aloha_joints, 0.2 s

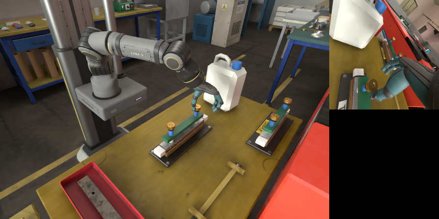R joints 37 50 66 67 -27 55 -31, 610 69 119, 0 -1 -100, 70 71 -1, 56, tips 12 1 104, 20 70 105, 5 70 105. Torso joints 365. Base. Camera 876 -404 497, -56 58 -59, 72 70 0
[0.650, 0.876, 1.160, 1.176, -0.475, 0.960, -0.535, 0.70, 0.012, 0.001, 0.104, 0.020, 0.070, 0.105, 0.005, 0.070, 0.105, 0.365, 0.000, 0.000, 0.000]

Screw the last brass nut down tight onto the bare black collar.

[0.680, 0.853, 1.170, 1.225, -0.465, 0.941, -0.525, 0.65, 0.017, 0.006, 0.104, 0.020, 0.070, 0.105, 0.005, 0.070, 0.105, 0.365, 0.000, 0.000, 0.000]
